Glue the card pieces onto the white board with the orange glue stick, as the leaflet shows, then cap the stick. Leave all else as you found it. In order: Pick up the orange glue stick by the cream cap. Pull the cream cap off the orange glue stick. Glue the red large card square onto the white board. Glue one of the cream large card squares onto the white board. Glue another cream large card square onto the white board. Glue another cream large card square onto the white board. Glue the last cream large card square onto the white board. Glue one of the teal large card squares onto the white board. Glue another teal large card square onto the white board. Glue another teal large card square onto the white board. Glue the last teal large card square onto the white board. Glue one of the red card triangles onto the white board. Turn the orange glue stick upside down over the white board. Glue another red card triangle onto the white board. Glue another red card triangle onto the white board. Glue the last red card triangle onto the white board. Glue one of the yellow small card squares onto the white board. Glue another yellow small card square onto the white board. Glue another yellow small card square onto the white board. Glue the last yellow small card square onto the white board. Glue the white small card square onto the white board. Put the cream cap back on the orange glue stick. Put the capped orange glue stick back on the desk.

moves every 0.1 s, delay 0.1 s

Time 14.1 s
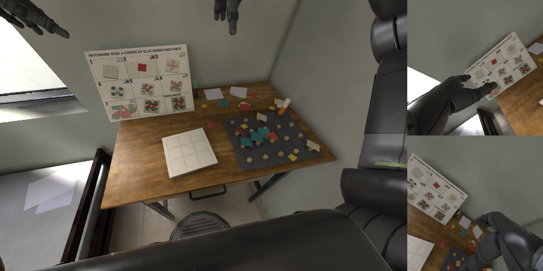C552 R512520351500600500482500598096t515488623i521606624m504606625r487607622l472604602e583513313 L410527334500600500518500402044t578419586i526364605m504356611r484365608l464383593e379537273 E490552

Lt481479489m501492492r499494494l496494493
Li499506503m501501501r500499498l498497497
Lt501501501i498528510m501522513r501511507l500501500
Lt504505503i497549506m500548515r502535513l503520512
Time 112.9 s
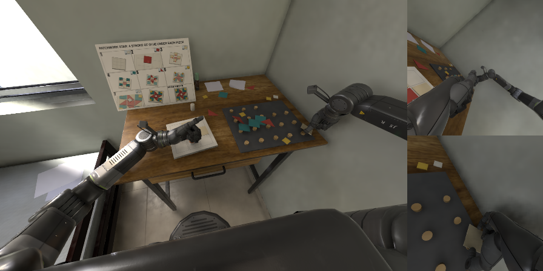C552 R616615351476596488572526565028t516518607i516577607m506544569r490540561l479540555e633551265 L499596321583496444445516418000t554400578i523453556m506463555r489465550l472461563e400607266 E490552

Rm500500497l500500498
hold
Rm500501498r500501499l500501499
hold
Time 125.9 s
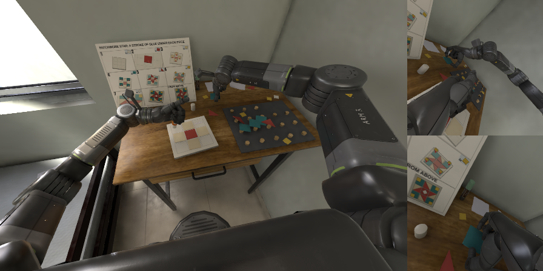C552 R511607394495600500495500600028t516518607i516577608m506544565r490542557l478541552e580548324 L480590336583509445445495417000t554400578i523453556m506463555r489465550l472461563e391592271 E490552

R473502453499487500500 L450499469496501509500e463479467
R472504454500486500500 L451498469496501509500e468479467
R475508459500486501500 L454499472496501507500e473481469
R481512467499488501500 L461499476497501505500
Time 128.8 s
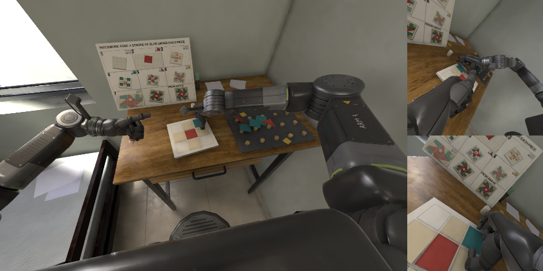C552 R494618363493600499467499594029t516517607i516578608m506544566r490541559l479540553e582553323 L451590319580517443446480418000t554400578i523453556m506463555r489465550l472461563e374581253 E490552

R502499500t500502500i500498500m500500508r500499507l500499506
R502499500t501506500i501495500m500500503
Rt501509500i500495500
R501502499
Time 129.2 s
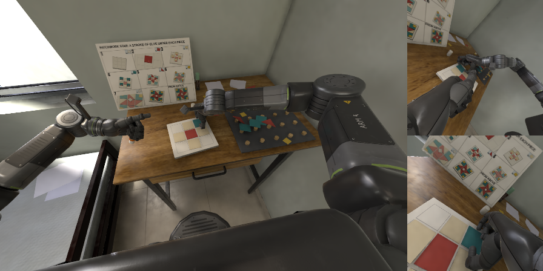C552 R494618363493600499467499594019t517523606i517572607m506543574r490540566l478539559e582553323 L451590319580517443446480418000t554400578i523453556m506463555r489465550l472461563e374581253 E490552

R501505499i501495500
R501505499t500499500i500495500
hold
R501501499t500499500i500497500
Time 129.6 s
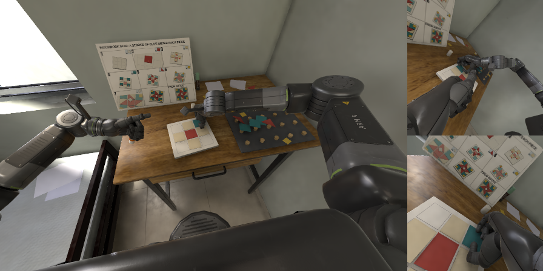C552 R494619363493600499467499594012t517528606i517567607m506543574r490540566l478539559e582554323 L451590319580517443446480418000t554400578i523453556m506463555r489465550l472461563e374581253 E490552

Rt500497500i500499500
Rt500501500i500497499m500500498r500500499l501500499
R501496498t500502500i500496499m500500497r500500497l501500497
R501487498m500500497
R501476499t500500501i500499500l500500499
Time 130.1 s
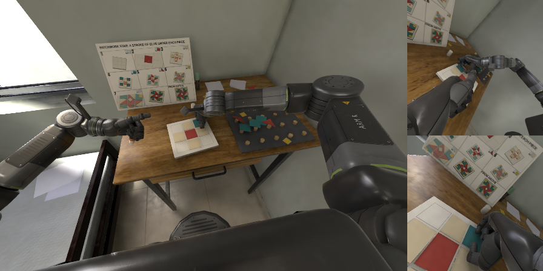C552 R494618363493600499467499594009t517529605i518562606m506543571r490540563l479540557e582553323 L451590319580517443446480418000t554400578i523453556m506463555r489465550l472461563e374581253 E490552

R501468499t499493503i498508503m500500501r500500501l500500501
R501463499t498487504i497516504m500500502r500500502l500500502
R501462499t498488503i497517504e500477499
R501469499t499489502m500500502r500500502l500500502
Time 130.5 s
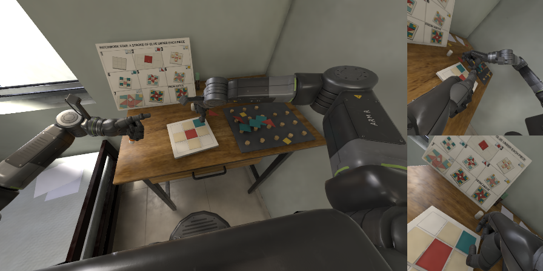C552 R494606363493600499467499594022t516521609i516573610m506543572r490540564l479539558e583548323 L451590319580517443446480418000t554400578i523453556m506463555r489465550l472461563e374581253 E490552

R501484499
R501495499
Rt500499500
hold
hold
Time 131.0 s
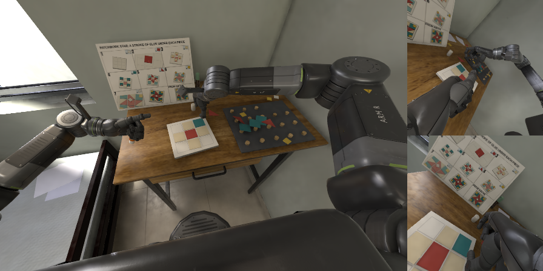C552 R494600363493600499467499594034t515513610i515581611m506543574r490540566l479539560e584543322 L451590319580517443446480418000t554400578i523453556m506463555r489465550l472461563e374581253 E490552

hold
R501500499
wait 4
R501500498499500501500
R499500497498500502500
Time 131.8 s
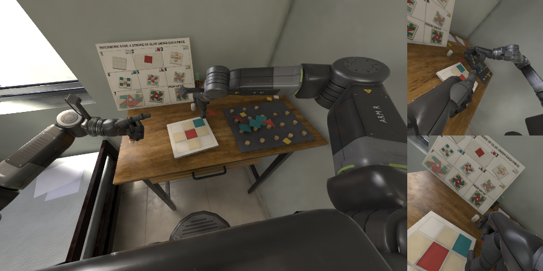C552 R494601363493600499467499594034t515513610i515581611m506543574r490540566l479539560e583543322 L451590319580517443446480418000t554400578i523453556m506463555r489465550l472461563e374581252 E490552

R497501494496501504500
R495501492494501506500
R493502489492501508500e503502499
R491501486489502511500e503504499
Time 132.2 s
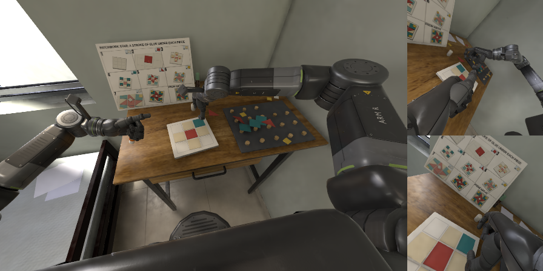C552 R492602361487599492467503595034t515513610i515581611m506543574r490540566l479539560e584545322 L451590319580517443446480418000t554400578i523453556m506463555r489465550l472461563e374581253 E490552

R489499484487503513500e506505498
R487497482485504516500e507507498 Le500499500
R485496481483505518500e507508497 Le499500501
R484491481481506520500e508508497
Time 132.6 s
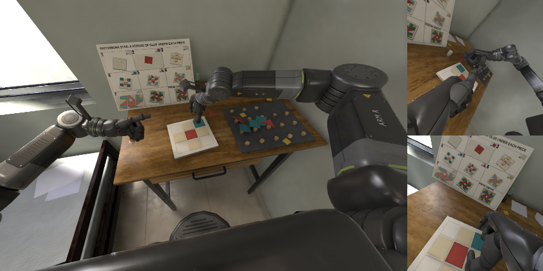C552 R487602355471593478470513594034t515513610i515581611m506543574r490540566l479539560e586547322 L451590319580517443446480418000t554400578i523453556m506463555r489465550l472461563e374582252 E490552

R483486482479507522500e509509496 Le500500501
R483481483477508524500e509509496
R483477486475510526500e511511495
R485470492474512528500e512512494
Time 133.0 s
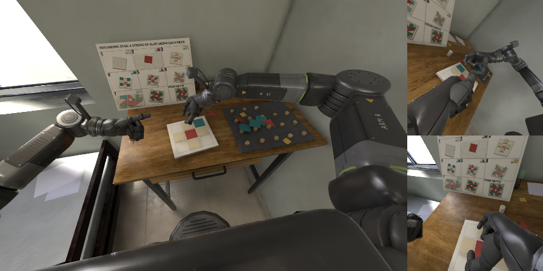C552 R478595346439566456472534590034t515513610i515581611m506543574r490540566l479539560e590550320 L451590319580517443446480418000t554400578i523453556m506463555r489465550l472461563e373581253 E490552

R488465497472514529500e511512494
R493462505471516530500e512512493
R498459513469518531500e513513492
R505458522467520532500e514513491
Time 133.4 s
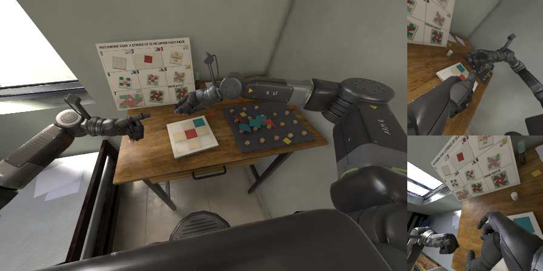C552 R472579346412517455471556578034t515513610i515581611m506543574r490540566l479539560e595555317 L451590319580517443446480418000t554400578i523453556m506463555r489465550l472461563e373581253 E490552

R512459530467522532500e513513491
R520464537466523531500e512514491
R527469541466523530500e511513491
R533478544466524529500
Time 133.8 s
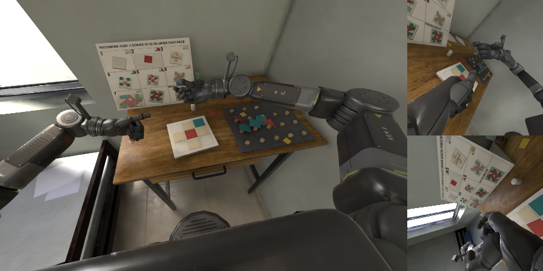C552 R477561361408463489463574556034t515513610i515581611m506543574r490540566l479539560e600559314 L451590319580517443446480418000t554400578i523453556m506463555r489465550l472461563e373581253 E490552

R536488544467524527500
R537497542468523525500e506513493
R535505538469521523500e504514494
R532513533469519520500e503513495
